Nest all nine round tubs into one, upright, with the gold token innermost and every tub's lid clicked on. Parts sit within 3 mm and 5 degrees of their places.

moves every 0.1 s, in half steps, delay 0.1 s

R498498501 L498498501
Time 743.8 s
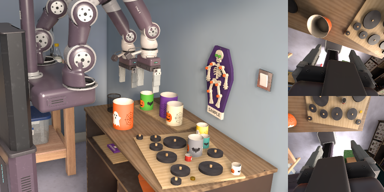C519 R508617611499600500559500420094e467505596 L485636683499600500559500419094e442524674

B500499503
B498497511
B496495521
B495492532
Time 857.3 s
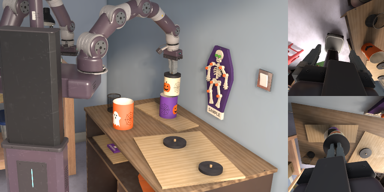C519 R543636742508599508573500431009e496546692 L403636735500600499600500491094e381525696

R493496510502498499500
hold
hold
hold
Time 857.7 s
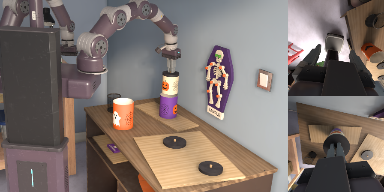C519 R541636746508599509574500433009e495548694 L403636735500600499600500491094e381524696

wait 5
R497496497
hold
hold
R495504495
R493514491
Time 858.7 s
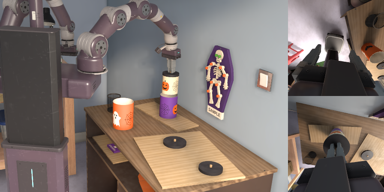C519 R541636746508599509574500433009e495547694 L403636735500600499600500491094e381524696

R494534493
R497550497
R498560499
R498562499
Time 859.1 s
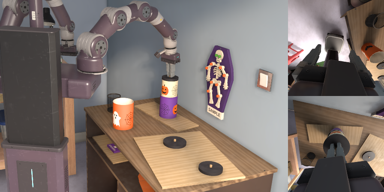C519 R541644745508599509574500433009e496551695 L403636735500600499600500491094e381524696

R497564497
R497562497
R497554497
R497544497
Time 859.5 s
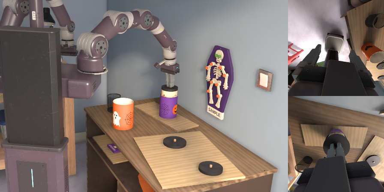C519 R541658745508599509574500433009e498560697 L403636735500600499600500491094e381524696

R498534499
R498526499
R498520499
R497516497
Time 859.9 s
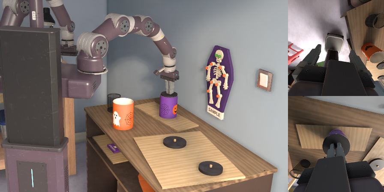C519 R541667745508599509574500433009e499567699 L403636735500600499600500491094e381524696

R498506499
R497500497
hold
hold
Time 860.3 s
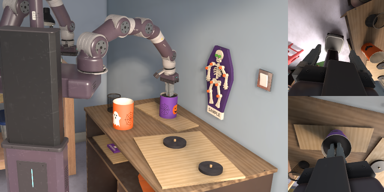C519 R541670745508599509574500433009e499569699 L403636735500600499600500491094e381524696

R498496499500500500515
hold
hold
hold
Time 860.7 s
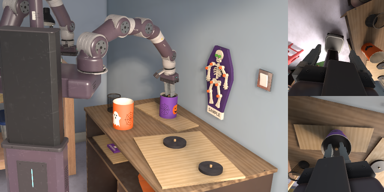C519 R541669745508599509574500433024e499569699 L403636735500600499600500491094e381524696

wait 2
R498496499
R498482499
R498468494
R502464479500502500500
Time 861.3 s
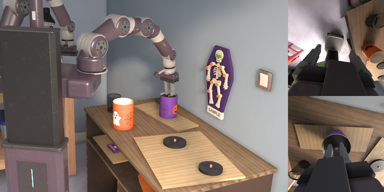C519 R541667745508599509574500433024e499568699 L403636735500600499600500491094e381525696

R508470456500508500500
R517482427500514500500
R523494402498518501500
R526504391499522502500
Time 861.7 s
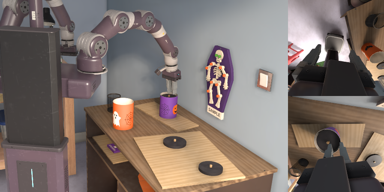C519 R544663734509599509569500428024e501560694 L403636735500600499600500491094e381524696

R525510389499524502500
R525514387498524501500
R525516387498524501500
R526516387498526501500
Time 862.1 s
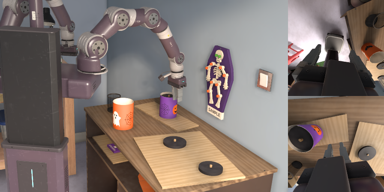C519 R549665711509599507556501417024e506555683 L403636735500600499600500491094e381525697

R526516387498528501500
R526516387498528501500
R526516387498528501500
R525518387498528501500
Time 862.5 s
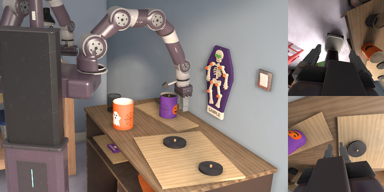C519 R555669687509599505539501408024e512555670 L403636735500600499600500491094e381525697

R525518387498528501500
R526516387498528501500
R526516387498528501500
R527516389498528501500
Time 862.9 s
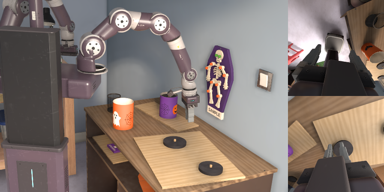C519 R561673664509600503519501402024e517558657 L403636735500600499600500491094e381525697

R526518387498530501500
R526516387498528501500
R526516387498528501500
R527516389498526501500
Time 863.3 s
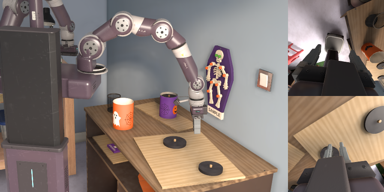C519 R567677640508600501499501400024e521563642 L403636735500600499600500491094e381525697

R529518388500526500500
R526520387499524498500
R526522387498524499500
R525524395498522501500
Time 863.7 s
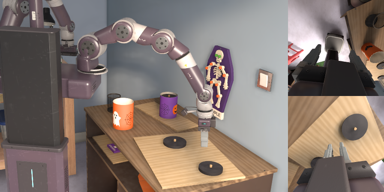C519 R572682617507600499480501402024e522571628 L403636735500600499600500491094e381525697

R523526404498518501500
R516526429498514501500
R509522458
R503512482499504498500
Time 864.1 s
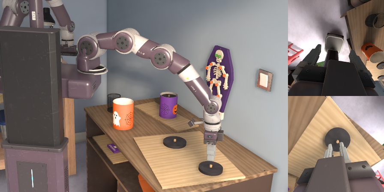C519 R577687599506600498468500405024e522584618 L403636735500600499600500491094e381525697

hold
R500498500
hold
hold
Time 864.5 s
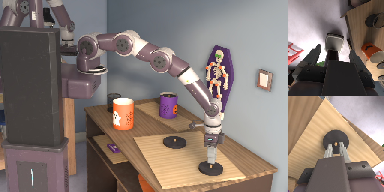C519 R577689598507600498467500406024e522588617 L403636735500600499600500491094e381525697

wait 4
R499498502
hold
R499498502
hold
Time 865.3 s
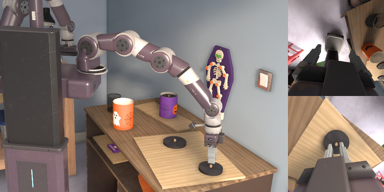C519 R577689598507600498467500406024e522588617 L403636735500600499600500491094e381525697

hold
R498512501
R498524501
R498528501
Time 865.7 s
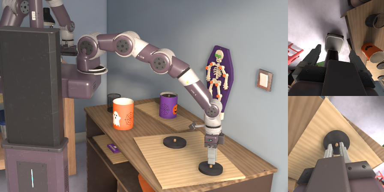C519 R578691599507600498467500406024e522589617 L403636735500600499600500491094e381525697

R500522500
R498512501
R496504499
hold
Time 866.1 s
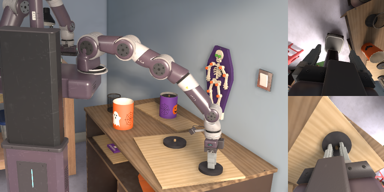C519 R578695599507600498467500406024e522595617 L403636735500600499600500491094e381525697

hold
R498498501500500500476
hold
hold
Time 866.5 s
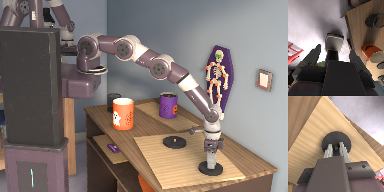C519 R578695599507600498467500406012e522595617 L403636735500600499600500491094e381525697

hold
R498494501
R497482505500498500500
R494470516500496500500
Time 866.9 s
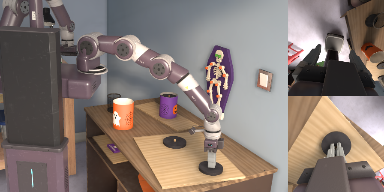C519 R578694599507600498467500405009e522595617 L403636735500600499600500491094e381525697

R487460543499492498500
R481456572499486498500
R474458594500482500500
R473462605500478500500
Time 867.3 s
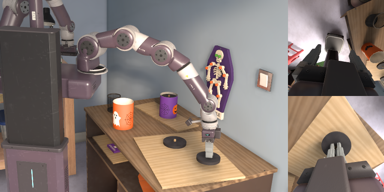C519 R575687609508600498475500403009e523582622 L403636735500600499600500491094e381525697

R472466609500476500500
R472470608502476499500
R472472608502476499500
R472472609502474499500
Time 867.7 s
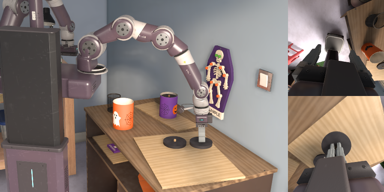C519 R570680632510600499491500400009e522569634 L403636735500600499600500491094e381525697

R471472610501474498500
R471472610501474498500
R472472609502472499500
R472474608502472499500
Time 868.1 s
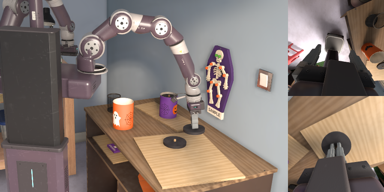C519 R564675655511599501510500401009e519560648 L403636735500600499600500491094e381525697

R472474608502472499500
R472472609502472499500
R472472609502472499500
R472472609501472498500
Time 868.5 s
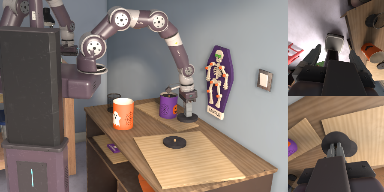C519 R558669678511599503530500405009e515555662 L403636735500600499600500491094e381525697

R472472609501472498500
R472472609502472499500
R472472608504474499500
R470472608504474499500
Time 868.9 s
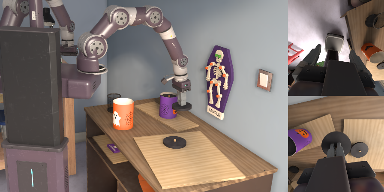C519 R553664701512599506549499413009e509553674 L403636735500600499600500491094e381525697

R471472610502474499500
R472476609502476499500
R473480605504478499500
R475486596504480499500
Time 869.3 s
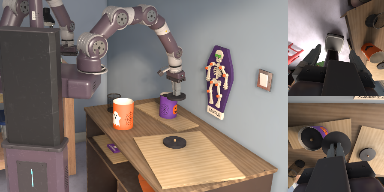C519 R547659723511599509563500423009e503553685 L403636735500600499600500491094e381525696

R481494572502486499500
R486502546502490499500
R493504521
R497500505
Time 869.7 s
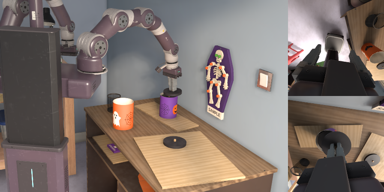C519 R544659737511599511571500429009e500557693 L403636735500600499600500491094e381524696

hold
hold
hold
hold
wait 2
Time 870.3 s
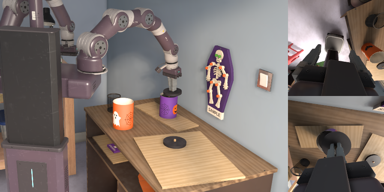C519 R544659737511599511571500429009e500557693 L403636735500600499600500491094e381525696

hold
R497498497
hold
R499496496
R499496496
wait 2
R488500508500498500500
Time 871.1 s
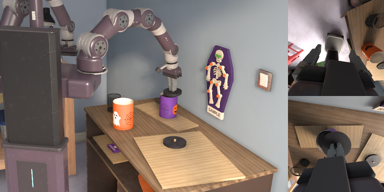C519 R544659737511599511571500429009e500557693 L403636735500600499600500491094e381525696

R480502516500494500500
R473506524499492498500
R472512525502492499500
R480516516
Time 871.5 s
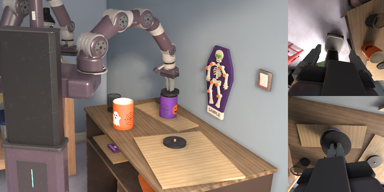C519 R540661741511599511573500432009e498558695 L403636735500600499600500491094e381525696

R493514506500498500500
R503508503
R506502507
R507496509
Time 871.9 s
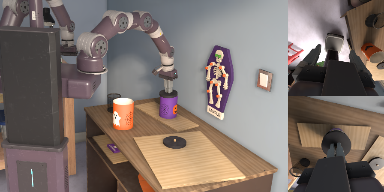C519 R539664743510599512575500433009e498561697 L403636735500600499600500491094e381524696

R506498507
R505504505
R505508503
R503508503495500505500
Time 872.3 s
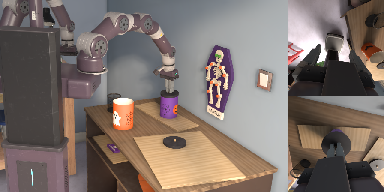C519 R541665745510599511575500433009e498564698 L403636735500600499600500491094e381524696

R501506502489500511500
R500502500490500509500
hold
R498496499
